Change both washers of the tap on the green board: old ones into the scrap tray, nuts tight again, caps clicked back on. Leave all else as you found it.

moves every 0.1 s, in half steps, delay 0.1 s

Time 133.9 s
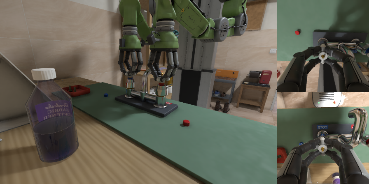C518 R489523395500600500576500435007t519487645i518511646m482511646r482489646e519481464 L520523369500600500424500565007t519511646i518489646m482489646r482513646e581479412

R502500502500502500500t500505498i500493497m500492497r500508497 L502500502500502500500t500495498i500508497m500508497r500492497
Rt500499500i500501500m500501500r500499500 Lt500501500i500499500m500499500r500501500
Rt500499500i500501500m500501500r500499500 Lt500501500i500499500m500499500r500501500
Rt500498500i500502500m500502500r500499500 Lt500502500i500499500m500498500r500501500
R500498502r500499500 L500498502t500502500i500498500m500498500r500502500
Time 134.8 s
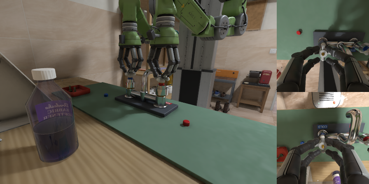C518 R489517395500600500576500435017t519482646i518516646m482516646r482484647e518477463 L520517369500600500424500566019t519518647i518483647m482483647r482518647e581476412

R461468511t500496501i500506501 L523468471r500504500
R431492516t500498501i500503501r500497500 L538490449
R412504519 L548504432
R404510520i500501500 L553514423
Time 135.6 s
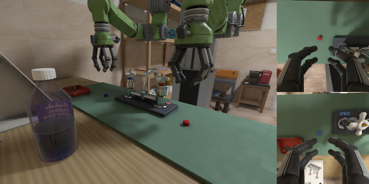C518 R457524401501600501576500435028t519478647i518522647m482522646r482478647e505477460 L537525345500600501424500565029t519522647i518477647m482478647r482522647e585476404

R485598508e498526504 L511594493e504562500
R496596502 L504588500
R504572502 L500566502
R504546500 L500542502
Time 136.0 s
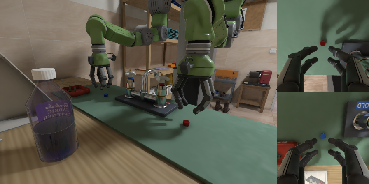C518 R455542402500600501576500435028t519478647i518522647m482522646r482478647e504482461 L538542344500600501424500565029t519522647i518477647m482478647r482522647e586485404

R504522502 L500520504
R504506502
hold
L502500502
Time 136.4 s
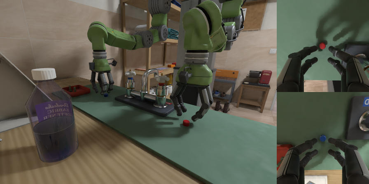C518 R455546402500600500576500435028t519478647i518522647m482522646r482478647e505485462 L538546344500600500424500565029t519522647i518477647m482478647r482522647e586488404

hold
hold
R500498500 L500498500
R500498500 L500498498
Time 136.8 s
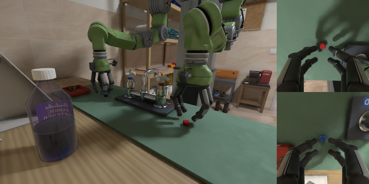C518 R455546402500600500576500435028t519478647i518522647m482522646r482478647e505485462 L538546344500600500424500565029t519522647i518477647m482478647r482522647e586488404

hold
hold
hold
R502512500 L502510502
R502524500t500503500i500497500m500498500r500503500 L504522502t500497500i500504500m500503500r500497500
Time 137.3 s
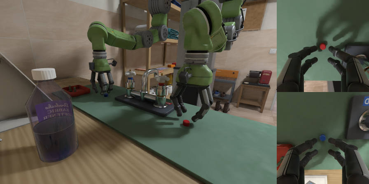C518 R455546402500600500576500435028t519478647i518522647m482522646r482478647e505485461 L538546343500600500424500565029t519522647i518477647m482478647r482522647e586488404

R502524502t500505500i500492500m500492500r500508500 L502524502t500495500i500506500m500505500r500494500
R500518502t500505500i500493500m500490500r500510500 L502520502t500495500m500505500
R500510502t500505500m500496500r500505500 L502510502t500495500i500506500m500505500r500494500
Rt500505500i500499500m500495500r500504500 L502502502t500495500i500506500m500505500r500494500
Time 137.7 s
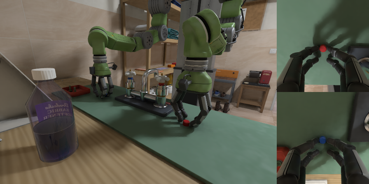C518 R455551402500600500576500435018t519482647i518517647m482515646r482485647e505487461 L538551343500600500424500565019t519517647i518483647m482482647r482517647e586490404

Rt500503499i500495499m500497499r500503499 Lt500499500i500502500m500503500r500498500
Rt500506497i500489496m500491497r500509496 Lt500496498i500507497m500505498r500495498
Rt500509495i500483493m500488494r500513494 Lt500492496i500513494m500510495r500491495
Lt500489495i500516493m500513494r500487494
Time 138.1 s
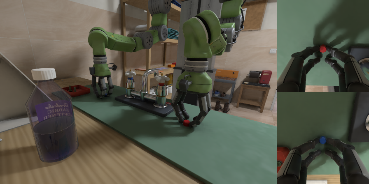C518 R455551402500600500576500435016t519484647i518516647m482511645r482489646e505487461 L538551343500600499424500565017t519516647i518484647m482486646r482513647e586490404

Rt500511496i500484494m500493497r500508497
Lt500489496
R502496502 L500498502t500494499i500508498m500499501r500501501
R502484502 L500484502t500495498i500506498m500497501r500502501
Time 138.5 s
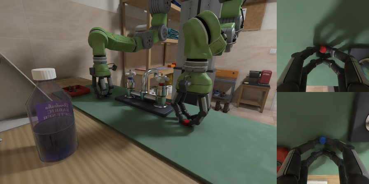C518 R455551402500600500576500435015t519484646i518515646m482507643r482495643e505487461 L538551343500600500424500565014t519515646i518485646m482493643r482506643e586490404

R500464502 L502464502t500495498i500507498m500498501r500502501
R500436502 L502436502
R502414502e493482493 L500412502i500508497
R504400502 L500400504t500494498i500510497m500502500r500498500
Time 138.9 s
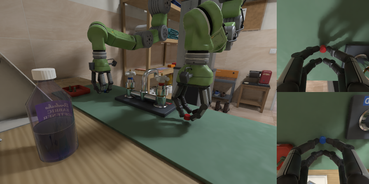C518 R455541402499600500576500435015t519484646i518515646m482507643r482495643e505484461 L538541343500600499424500565015t519516646i518484647m482491644r482508644e586485404

R510398499 L497398510t500492498i500511496m500504499r500497499
R529406490 L487406528t500491497i500513495m500505498r500495498
R550418484 L476418547t500490496i500514494m500505497r500495497
R574446477 L464446569t500489496i500516494m500506497r500494497
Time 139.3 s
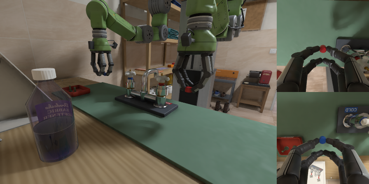C518 R458523401499600499576500435015t519484646i518515646m482507643r482495643e505477460 L537523346499600499424500565015t519515647i518485647m482493644r482506644e586478404

R591470471 L458470586
R595488470502498498500 L457488590
R589498473 L456496584
R570502477500500498500 L466502565t500491496i500513495m500503498r500497498
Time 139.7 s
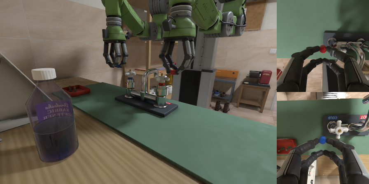C518 R478515394499600500577501436015t519484646i518515646m482507643r482495643e514475459 L527515365500600499424500565014t519515647i518485646m482493643r482506643e584475413

R545502487 L479502541t500490496i500515494m500505498r500495498
R521500493 L491500521t500491496i500513495m500503499r500496499
Lt500495498i500508497m500499501r500501501
Li500507498m500498501r500502501
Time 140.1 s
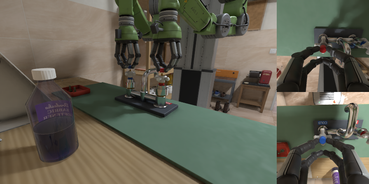C518 R486515391500600500577500436015t519484646i518515646m482507643r482495643e516475459 L522515373500600499424500565014t519515647i518485646m482493643r482506644e584475414

hold
hold
hold
hold
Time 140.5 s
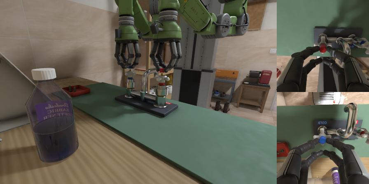C518 R486515391500600500577500436015t519484646i518515646m482507643r482495643e516475459 L523515373500600500424500565015t519515647i518484647m482491644r482508644e584475414

R500500502 L500500500500498500500
R500502500 L500504498
R500504500 L500508500
R502506502 L500510502
R502508504 L502510502
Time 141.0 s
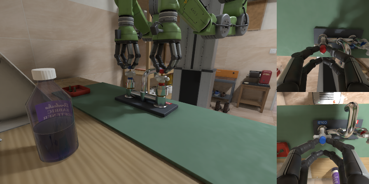C518 R486516391500600500577500436015t519484646i518515646m482507643r482495643e516476459 L522516372500600500423500564015t519515647i518484647m482491644r482508644e583476414

R502508504 L502506502
R502506502
R500504502
R500502502
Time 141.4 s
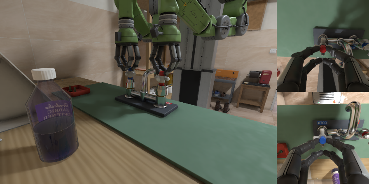C518 R486518391500600500577500436015t519484646i518515646m482507643r482495643e516477459 L522518372500600500423500564015t519515647i518484647m482491644r482508644e584477414

hold
hold
R502500502500502500500t500505499i500492498m500496499r500503499 L502500502500502500500t500498499i500504499
Rt499500500i500499500m500499500r500501500 Lt500499500i500501500
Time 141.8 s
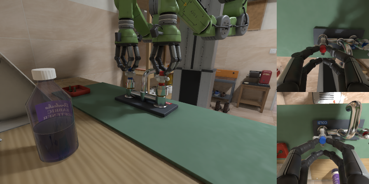C518 R486518391500600500577500436015t519484646i518515646m482507644r482495643e516477459 L522518372500600500424500564015t519515647i518484647m482491644r482508644e584477414

R502500502500502500500t500499500i500501500m500501500r500499500 L500500502500502500500t500501500i500499500m500499500r500501500
Rt500499500i500502500m500502500r500498500 Lt500502500i500498500m500498500r500502500
Rt500498500i500502500m500502500r500498500 Lt500503500i500498500m500497500r500503500
R500496502t500498500i500503500m500503500r500497500 L502498502t500503500i500497500m500496500r500504500
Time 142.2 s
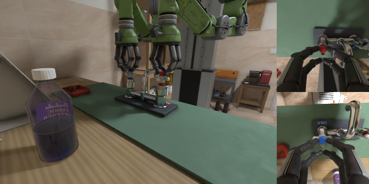C518 R486518391500600500576500435019t518482647i518517646m482509644r482493644e516477459 L522518372500600500424500565019t519517647i518482647m482490644r482509644e584477414

R500486502500498500500t500497500m500503500r500497500 L502486502500498500500t500503500i500497500m500494501r500507501
R502476502t500504500i500497500m500502503r500497503 L502476502t500496500i500504500m500498503r500502503
R502480502t500506500i500495500m500500503r500499503 L502482504t500494499i500506499m500500502r500500502
R502490504m500499502 L504492503t500494499i500506499
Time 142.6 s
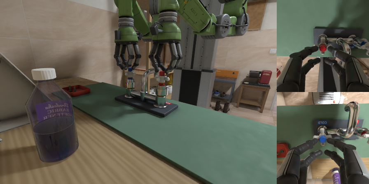C518 R486515391500600500576500435019t518482647i518517647m482512646r482489645e516475459 L522515372500600500424500565020t519518647i518482647m482485646r482514646e583475414

Rt500506499i500495500m500495500r500504500 Lt500495500i500506500m500505500r500495500
Rt500506500i500495500m500494500r500505500 Lt500496500i500505500r500495500
R502500502t500505500i500495500r500505500 L500498502t500496500i500505500m500505500r500495500
Rt500505500i500495500m500496500r500504500 Lt500496500i500506500m500505500r500495500
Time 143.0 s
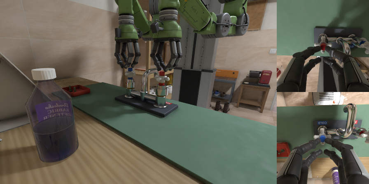C518 R486514391500600500576500435006t518490647i518511647m482508647r482493647e516475459 L523515372500600500424500565007t519511646i518489647m482490647r482509647e584475414

Rt500505500i500495500 Lt500496500i500505500m500505500r500495500
Rt500504500i500495500m500497499 L502498502t500496500i500501500m500504500
Rt500506497i500490496m500488495r500512495 Li500502499m500501499r500498499
Rt500516491i500477487m500475486r500525486 L502498504t499496498i500510495m500509495r500490495
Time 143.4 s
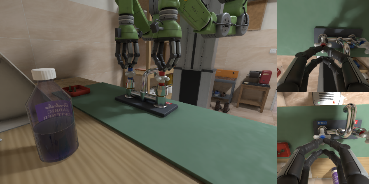C518 R487514391500600500576500435000t518494647i518507647m482507648r482494647e516475459 L523514372500600500424500565000t519507646i518492647m482493647r482506647e584474414

Rt500510494i500485492m500483491r500517491 Lt499495497i500512495m500511495r500489495
Rt500502499i500496498m500494497r500506497 L500498502t500496498i500511496
Lt500498499i500506498m500506498r500494498
Rt500502499i500497498m500494497r500505497 Li500505498
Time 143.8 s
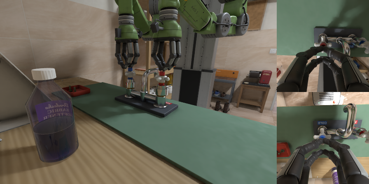C518 R486514391500600500576500435000t518494646i518507646m482506647r482494647e516475459 L523514373500600500424500565000t518507646i518494646m482493647r482506647e584474414

R502502502m500494497 L502502502t500498499
R502508502 L502508502r500494497
R500512502 L502512502m500505498
R500516502t500512494i500483491m500481490r500519490 L502516502t500495498i500508497m500509496r500491496
R500520502t500521488i500470481m500468479r500532479 L500520502
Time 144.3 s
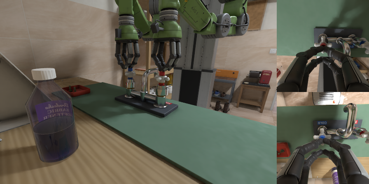C518 R486515391500600500576500435000t518495646i518507646m482506647r482494646e516475458 L523515373499600499424500565000t518507646i518495646m482493647r482505647e584475414

R502522502500498500500t500525484i500464475m500462472r500538472 L500524502
R502524502r500537473 L500526502t500494498m500510496r500490496
R504526500m500463473 L502528500
hold
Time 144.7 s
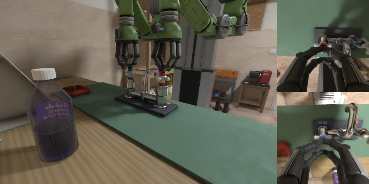C518 R486515392499600500577500436000t518496644i518506645m482505646r482496646e516476458 L523515373498600498424500565000t518507646i518495645m482494647r482505647e584476414

R502526500t501525485m500462473r500537473
hold
hold
R504510500i500464476 L500512500
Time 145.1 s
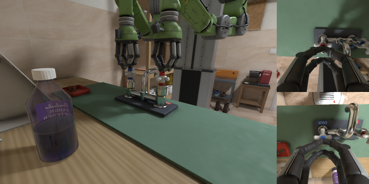C518 R486515392500600500577500436000t518496644i518506644m482505646r482495646e516476458 L523515373498600498424500565000t518507646i518495645m482494647r482505647e584476414

R502494502t500524486i500465477m500463474r500537474 L502494498t500495498m500509496r500491496
R491480509t500511493i500479487m500477485r500523485 L510480487505500495500t500504500i500498500m500500499r500501499e493484489
R479468523t500486500i500508499m500508498r500492498e499490506 L521470471t500519501i500481501m500482500r500519500e494482485
R461472547t500471502i500530502m500530501r500470501e495500505 L541476453t500525501i500469501m500470500r500531500e504482479
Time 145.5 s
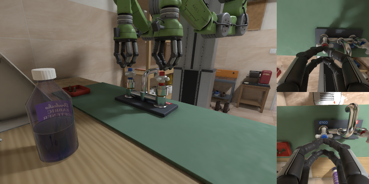C518 R484512393500600500577500436000t518493645i518505644m482506645r482495645e515474460 L524512369500600501424500565005t518512646i518491646m482491646r482509647e583473412

R442484568i500533502m500532501r500467501 L559488434502500498500t500526500i500471500m500471500r500529500
R432492573t500478501i500526502 L561492422
R432496569r500488500 L557494421i500492499
R446498553r500496500 L545498438500500498500t500502500i500497500
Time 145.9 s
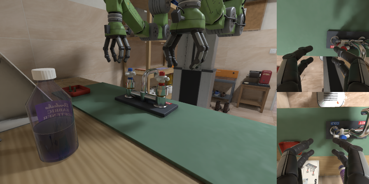C518 R470510408500600499577499436057t518464647i518537647m482536647r482463646e512474467 L537510353501600502424499565059t518538646i518463646m482463647r482537647e586470406

R466498532m500502500e491484511 L529500460e501498488
R484500516 L516498482
R497500508
hold
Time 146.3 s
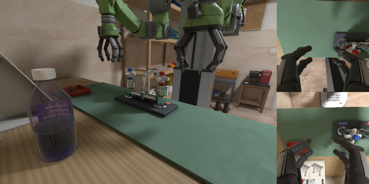C518 R465510412500600500577500436060t518462646i518538647m482538647r482462646e511472469 L541510347502600502424500565060t518538647i518462646m482462646r482538647e586469404

hold
hold
hold
L498500500
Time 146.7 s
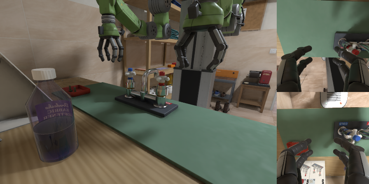C518 R465510412500600500577500436060t518462646i518538647m482538647r482462646e511472469 L541510347502600502424500565060t518538647i518462646m482462646r482538647e586469404

hold
R502498502 L500500502
hold
hold
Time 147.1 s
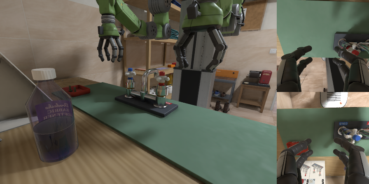C518 R465509412500600500577500436060t518462646i518538647m482538647r482462646e511472469 L540510347502600502424500565060t518538647i518462646m482462646r482538647e586469404

hold
L502500502
hold
hold
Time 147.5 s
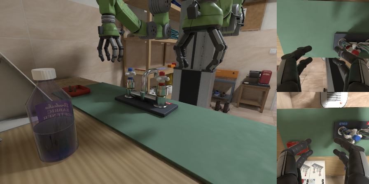C518 R465510412500600500577500436060t518462646i518538647m482538647r482462646e511472469 L540510347502600502424500565060t518538647i518462646m482462646r482538647e586469404

hold
hold
hold
hold
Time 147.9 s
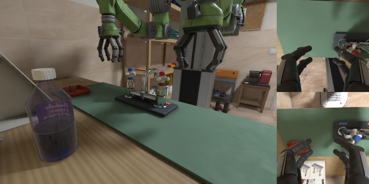C518 R465510412500600500577500436060t518462646i518538647m482538647r482462646e511472469 L540510347502600502424500565060t518538647i518462646m482462646r482538647e586469404

done
